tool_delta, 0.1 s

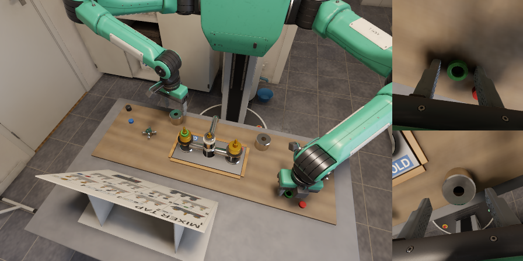R -111 642 589, 0 100 -1, -85 0 53, 75. L 274 708 261, 0 100 0, 99 0 -12, 47. Base. Camera 730, -4 80 59, 100 4 0

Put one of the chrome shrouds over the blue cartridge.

R500500500 L500500500499500500460 B500500500
